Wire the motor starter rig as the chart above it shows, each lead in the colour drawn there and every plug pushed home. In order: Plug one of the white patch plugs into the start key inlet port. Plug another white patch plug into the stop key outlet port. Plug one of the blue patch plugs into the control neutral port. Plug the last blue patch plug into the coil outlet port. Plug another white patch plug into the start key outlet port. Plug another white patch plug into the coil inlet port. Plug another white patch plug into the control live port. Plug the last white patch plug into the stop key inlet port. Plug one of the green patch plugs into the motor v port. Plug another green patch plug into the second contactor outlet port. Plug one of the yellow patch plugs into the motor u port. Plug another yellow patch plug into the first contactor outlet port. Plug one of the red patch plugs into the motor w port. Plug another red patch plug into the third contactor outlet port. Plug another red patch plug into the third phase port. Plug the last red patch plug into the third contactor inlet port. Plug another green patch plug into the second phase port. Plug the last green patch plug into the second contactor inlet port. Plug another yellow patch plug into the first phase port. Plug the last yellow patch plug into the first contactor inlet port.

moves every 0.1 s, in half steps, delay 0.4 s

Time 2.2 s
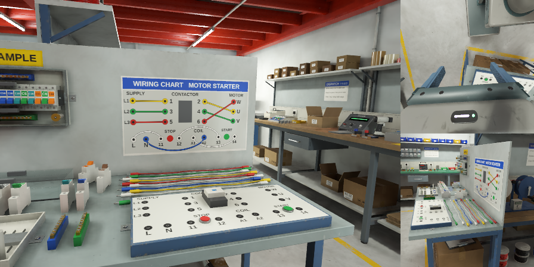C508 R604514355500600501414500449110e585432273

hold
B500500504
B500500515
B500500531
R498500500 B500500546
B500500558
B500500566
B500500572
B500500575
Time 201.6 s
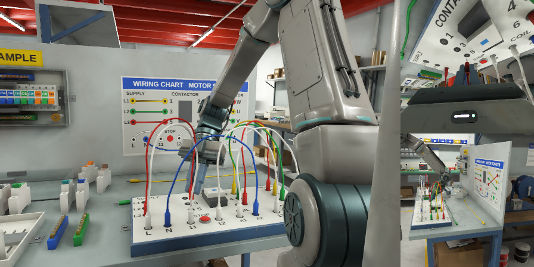C508 R493560389477582448591500459010e539455362

R500502500
R502506500
R502510500
R502512500498500500500
R500510498
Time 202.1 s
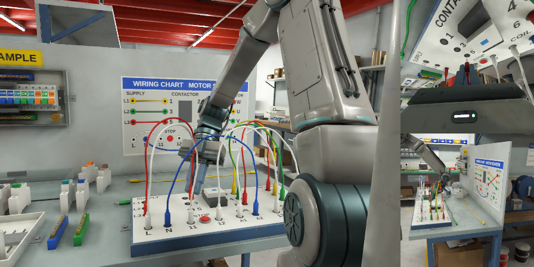C508 R493560389477582448591500459010e539455362

R499510496
R499508496
R500506498
R500506498
R500508500
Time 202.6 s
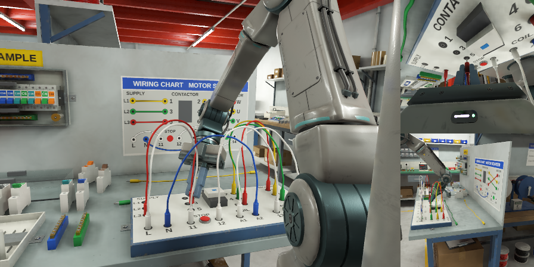C508 R494563389477581447591500459010e539456363

R500512500
R500514500
R500514500
R500516500
R500518500
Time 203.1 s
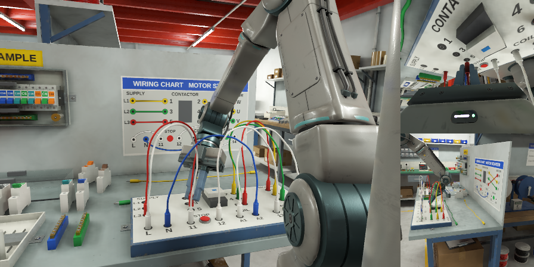C508 R493564388476581447591500459010e539457364

R500518500
hold
hold
R500510500
R500506500
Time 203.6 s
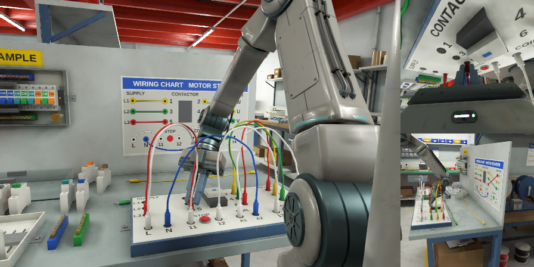C508 R493567388476581446591500460010e539458367

R500504500
R500502500
hold
hold
R500502500500500500514
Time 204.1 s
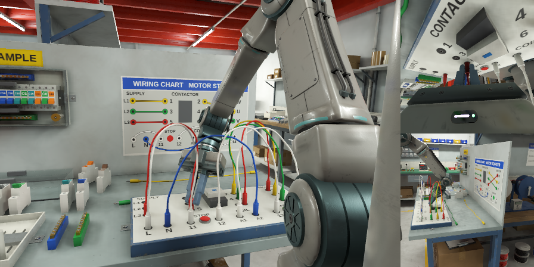C508 R493567388476581446591500460010e539458367

hold
hold
hold
R500496502
R503488508
